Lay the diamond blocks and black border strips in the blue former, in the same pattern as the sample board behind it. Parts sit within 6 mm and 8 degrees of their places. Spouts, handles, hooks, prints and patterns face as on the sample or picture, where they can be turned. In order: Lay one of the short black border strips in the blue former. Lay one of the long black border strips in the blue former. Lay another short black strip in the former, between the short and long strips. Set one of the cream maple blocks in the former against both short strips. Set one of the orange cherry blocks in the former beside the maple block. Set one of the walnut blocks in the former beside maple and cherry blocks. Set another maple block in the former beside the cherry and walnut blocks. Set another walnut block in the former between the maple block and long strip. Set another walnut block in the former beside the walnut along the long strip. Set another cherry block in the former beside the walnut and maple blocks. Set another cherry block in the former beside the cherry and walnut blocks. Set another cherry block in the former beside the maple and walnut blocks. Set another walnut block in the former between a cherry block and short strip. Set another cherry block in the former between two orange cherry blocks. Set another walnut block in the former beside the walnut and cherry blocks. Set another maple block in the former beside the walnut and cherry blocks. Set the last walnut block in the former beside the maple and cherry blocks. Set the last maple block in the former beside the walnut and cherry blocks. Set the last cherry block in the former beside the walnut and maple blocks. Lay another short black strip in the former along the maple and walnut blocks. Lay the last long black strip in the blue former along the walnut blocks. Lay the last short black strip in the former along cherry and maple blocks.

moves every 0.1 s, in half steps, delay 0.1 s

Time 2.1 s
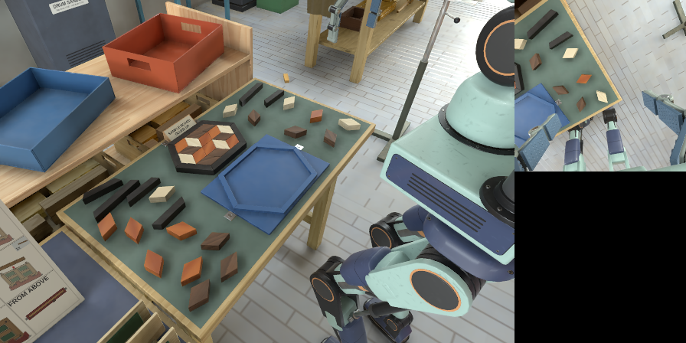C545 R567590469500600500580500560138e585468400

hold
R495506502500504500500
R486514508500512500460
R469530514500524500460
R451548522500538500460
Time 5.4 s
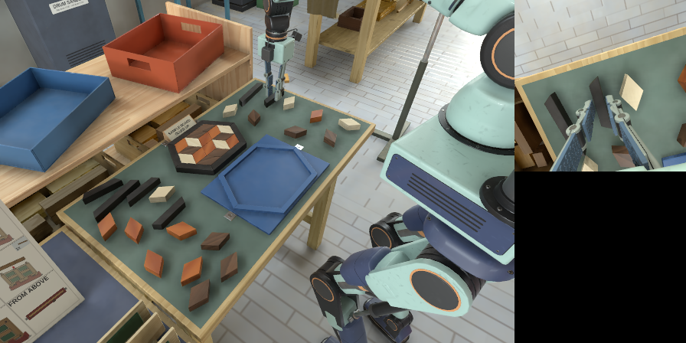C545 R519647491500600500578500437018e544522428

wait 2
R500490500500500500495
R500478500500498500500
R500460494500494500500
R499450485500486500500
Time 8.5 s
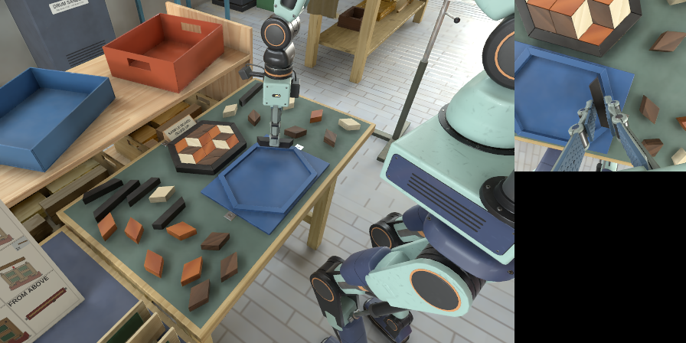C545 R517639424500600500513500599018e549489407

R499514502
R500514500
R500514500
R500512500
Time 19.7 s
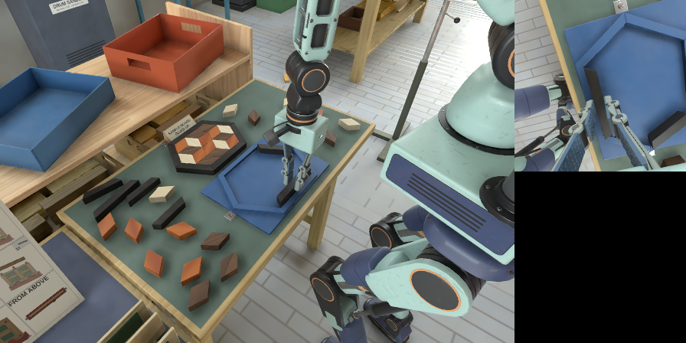C545 R526645390500600500420500561018e538488388

hold
R501502498500500500510
R502502501
hold
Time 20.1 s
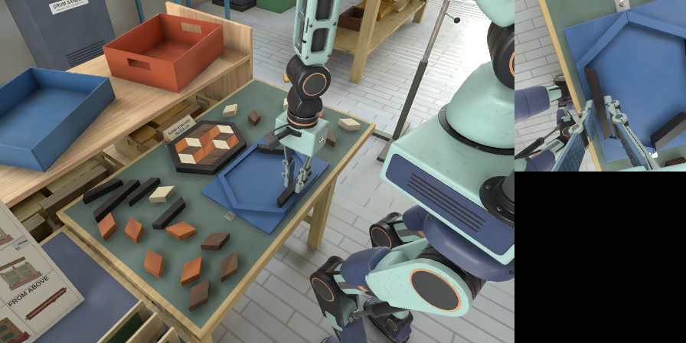C545 R526646389499600500421500561022e537489387

hold
hold
hold
R500492500
R498484499
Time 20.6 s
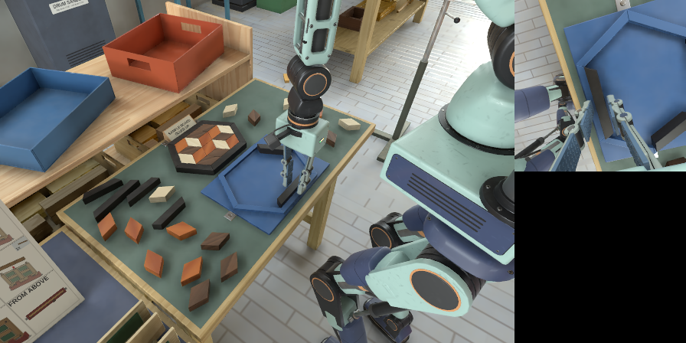C545 R526646390499600500421500561028e538488387

R494474498
R486470497500500500506
R464472493500498500500
R441482486
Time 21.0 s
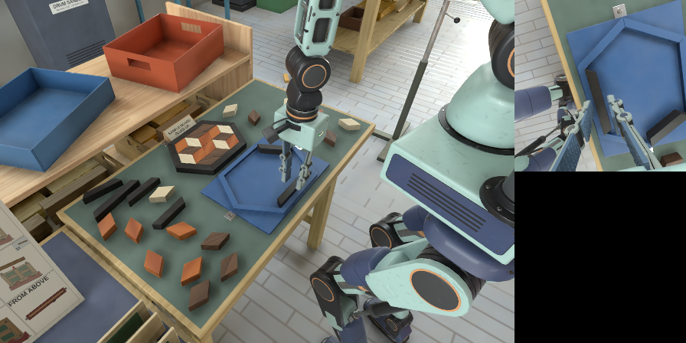C545 R524640389499600500421499561033e543484388

R414492478
R395498473500498500500
R382500472500496500500
R377500470
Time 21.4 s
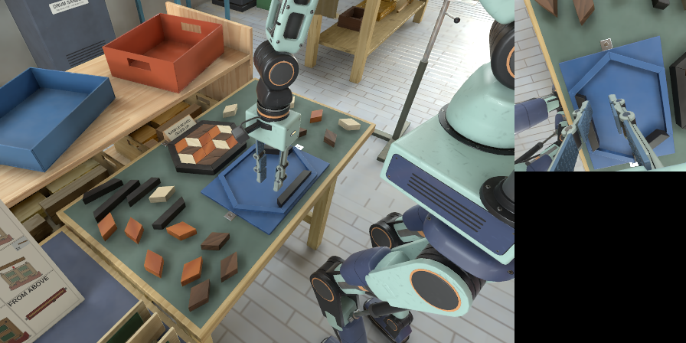C545 R505638384500600500420500560034e538489388

R377500470500496500500
R379500469
R377500468499498502500
R378500471499498502500
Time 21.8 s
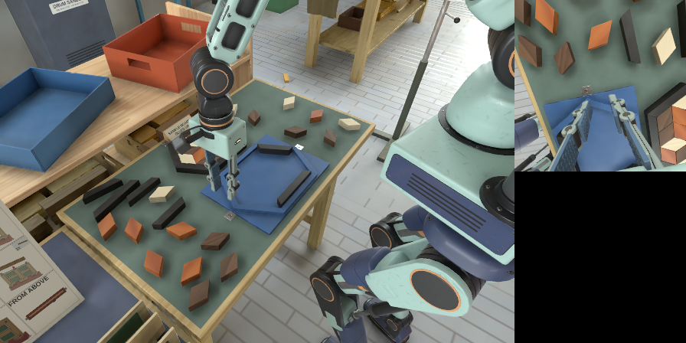C545 R478638378501600500418501558034e528500387

R396500476
R412500479500498504500
R441500486500498504500
R462500494
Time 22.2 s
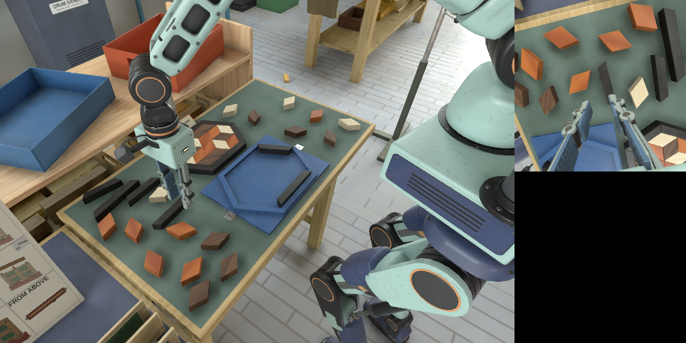C545 R457638372501600500417501556034e521511384

R482500497
hold
hold
hold
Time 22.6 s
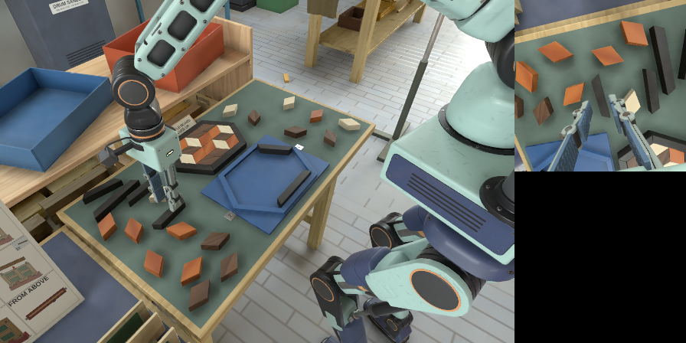C545 R454638371500600500417500556034e520512383

R499512502
R499524502500498500500
R500534500
R498536499
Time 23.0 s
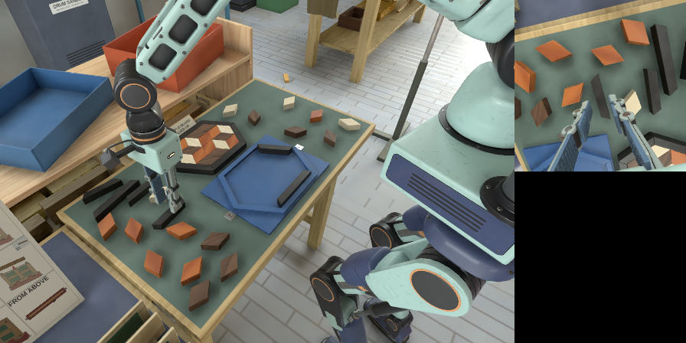C545 R454642372500600500417500556034e519515383

R500530500
R500520500
R500510500
hold
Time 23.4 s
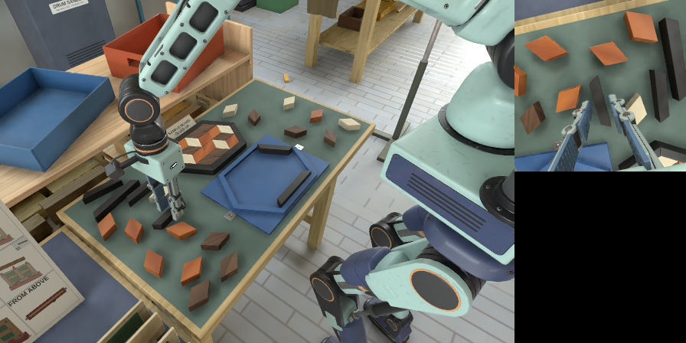C545 R454647372500600500417500555034e518518383

hold
R500500500500500500481
hold
hold
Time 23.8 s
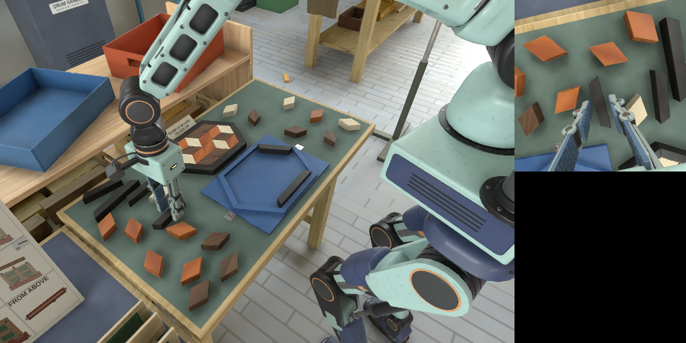C545 R454648372500600500417500555025e518518383

hold
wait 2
R500498500500500500495
hold
R500500500
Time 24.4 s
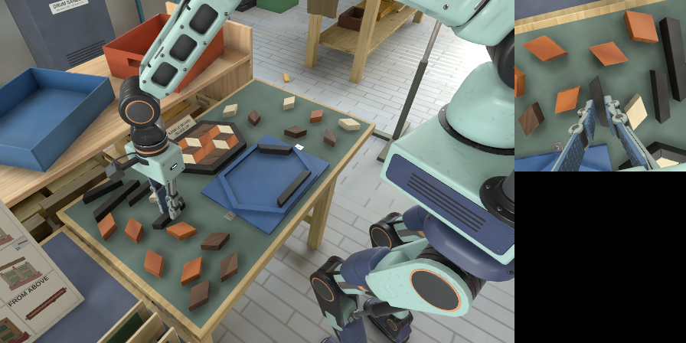C545 R454647372500600500417500555018e518518383

hold
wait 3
R500490500
R500478500
R504460501500504500500
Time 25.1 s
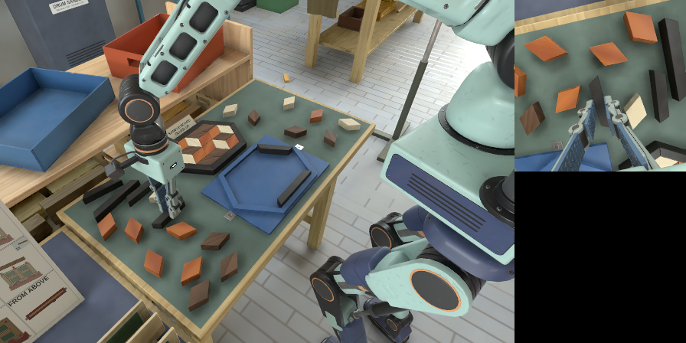C545 R454645372500600500417500555018e518517383

R511452504500510500500
R530458516500522500500
R551472528501538498500
R574486541499560497500
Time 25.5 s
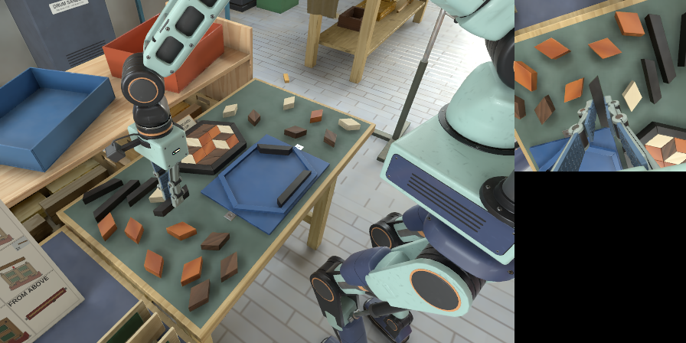C545 R460637375499600500428499569018e523506384

R593496548499574497500
R607500556499584497500
R614500560501590498500
R614500560501590498500
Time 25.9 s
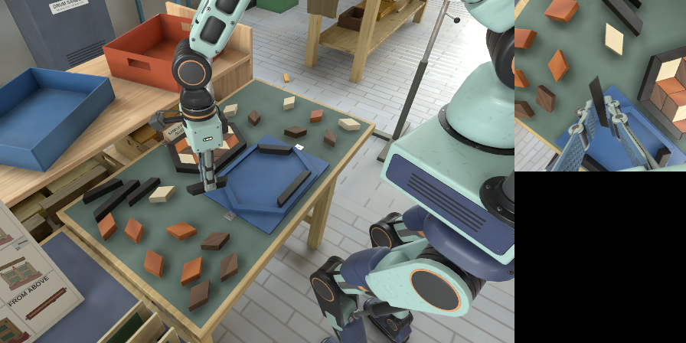C545 R482636387499600500481500598018e532494385

R612500560499588497500
R614500560499590497500
R614500560499590497500
R614502560500590496500
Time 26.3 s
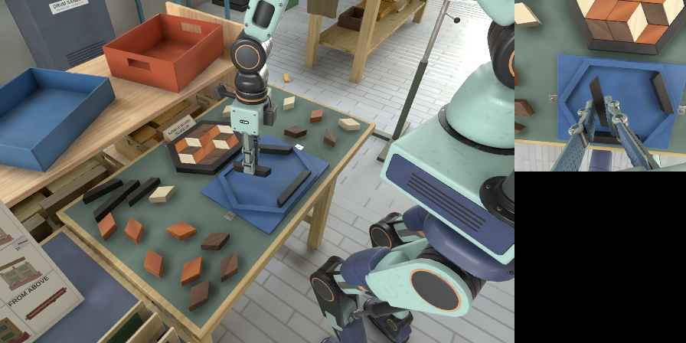C545 R507636399499600500546501589018e541486388

R608506558500586496500
R594508551501576498500
R581510541501564498500
R555510529501544498500
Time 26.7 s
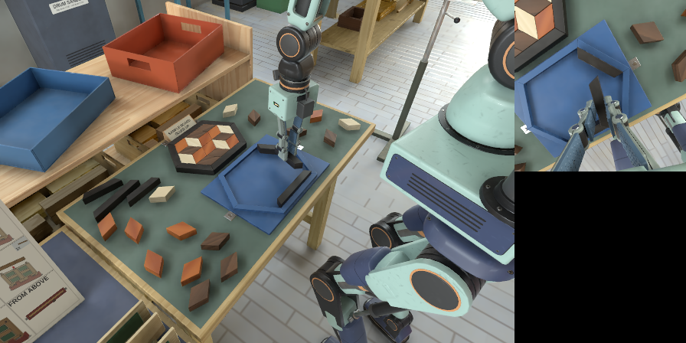C545 R527638410499600500587501549018e547484396

R534508517501526498500
R516504508501512498500
hold
hold
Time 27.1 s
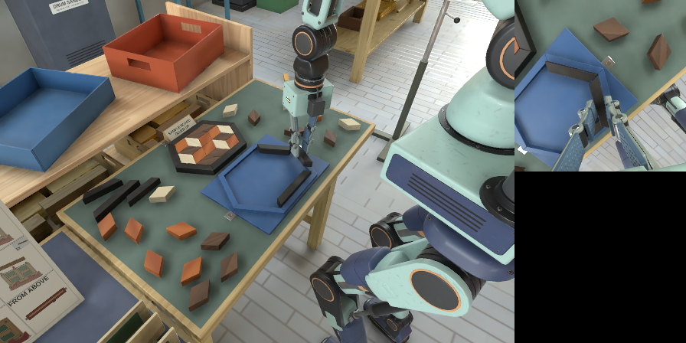C545 R532639413500600500593500538018e548484398

hold
R499504497
R499508497
R499512497
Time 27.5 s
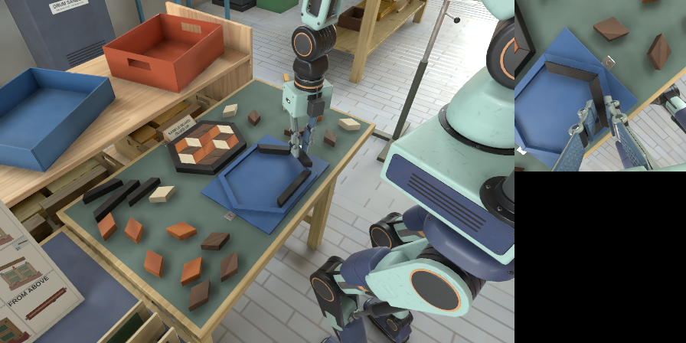C545 R532640413500600500593500538018e547485398

R498516499
R498514499
R496512499
R496512499
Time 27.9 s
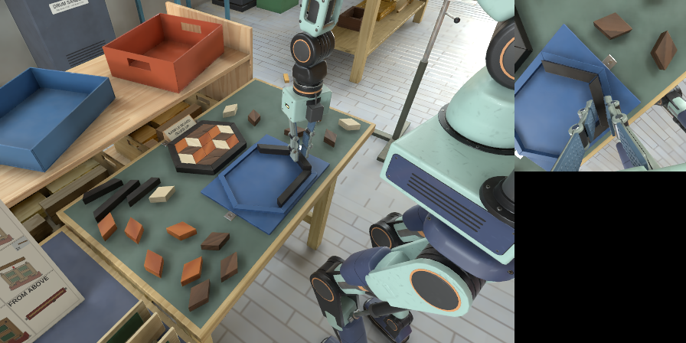C545 R532643412500600500593500538018e545487400

R500516500499500502500
R504512501
R506506502
R504504501
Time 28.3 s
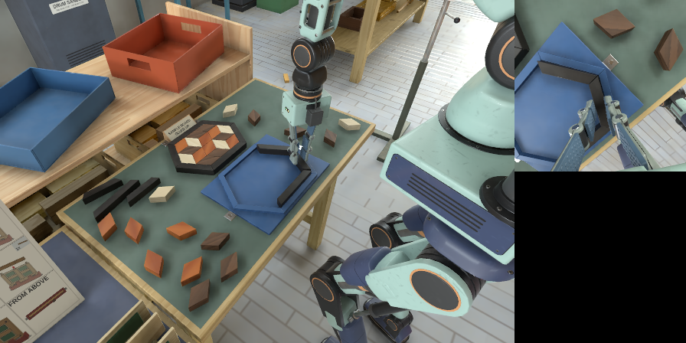C545 R532645413500600500593501538018e545489402

R500504500500500500510
R500502500
hold
hold
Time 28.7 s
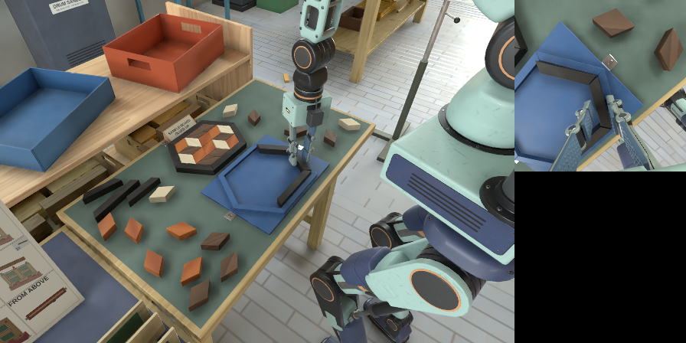C545 R532646413500600500593501538028e545490403

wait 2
R500492500
R500486500
R500476506
R501470515501504498522
